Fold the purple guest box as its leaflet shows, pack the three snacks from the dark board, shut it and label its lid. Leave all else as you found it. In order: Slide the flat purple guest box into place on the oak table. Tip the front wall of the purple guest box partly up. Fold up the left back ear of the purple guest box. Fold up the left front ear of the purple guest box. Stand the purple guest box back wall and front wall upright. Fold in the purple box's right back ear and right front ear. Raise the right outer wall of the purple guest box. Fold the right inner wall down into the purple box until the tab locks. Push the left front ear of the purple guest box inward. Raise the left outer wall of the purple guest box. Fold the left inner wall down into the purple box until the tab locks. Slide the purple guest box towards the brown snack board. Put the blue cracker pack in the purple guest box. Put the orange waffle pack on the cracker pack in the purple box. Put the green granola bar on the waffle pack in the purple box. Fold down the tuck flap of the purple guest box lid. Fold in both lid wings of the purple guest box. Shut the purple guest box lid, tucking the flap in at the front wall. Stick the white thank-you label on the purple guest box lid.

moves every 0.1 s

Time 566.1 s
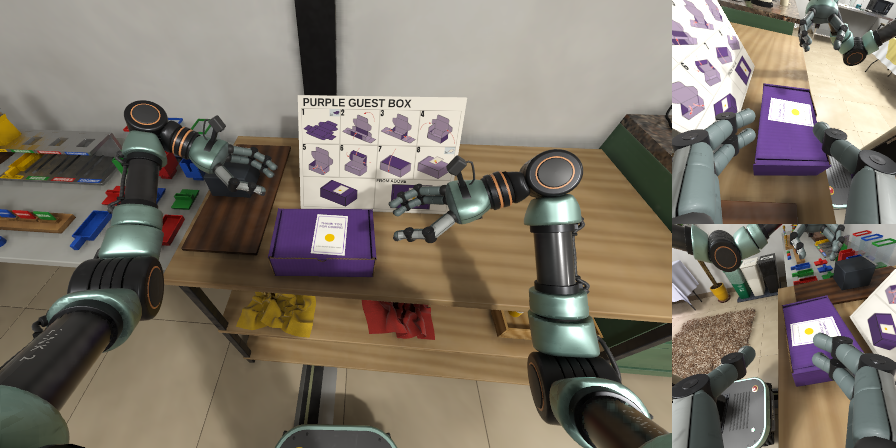C550 R527601338411546502510514599060t500461645i512538647m488538647e579619272 L458601368588546486491486401061t500540646i512462647m488462647e412597300 E501550

L499503500
L498502500
hold
hold
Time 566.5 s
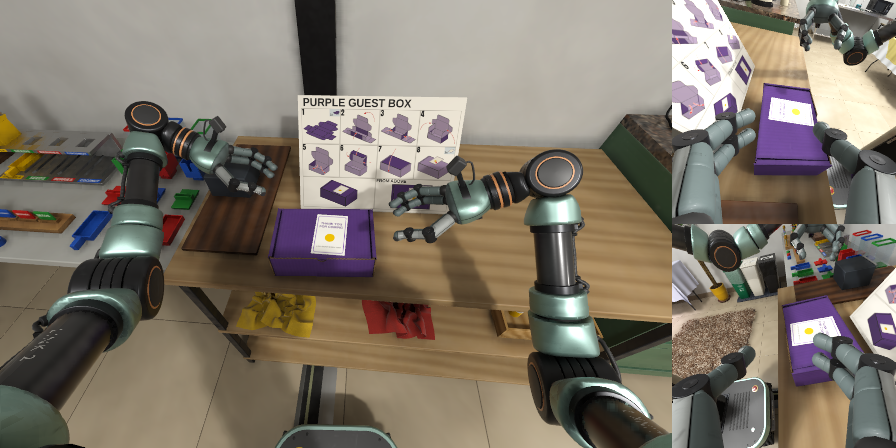C550 R527601338411546502510514598060t500461645i512538647m488538647e579619272 L458601368588546486491486401060t500540646i512462647m488462647e413597300 E501550

hold
hold
hold
hold
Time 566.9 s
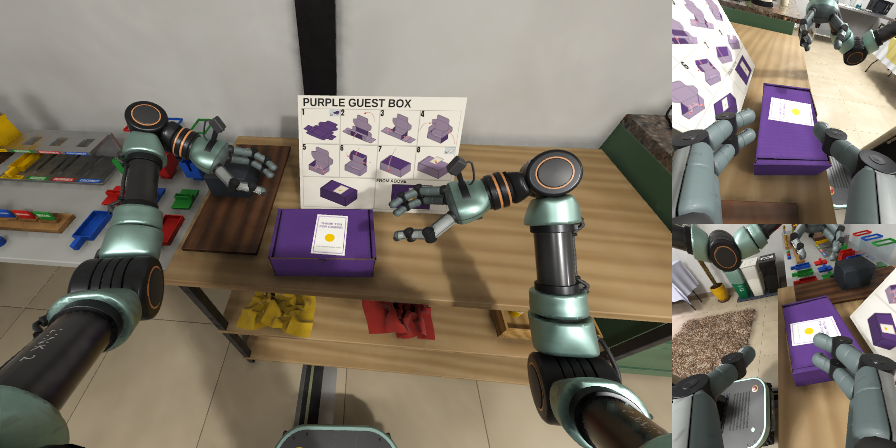C550 R527601338411546502510514598060t500461645i512538647m488538647e579619272 L458601368588546486491486401060t500540646i512462647m488462647e413597300 E501550

done
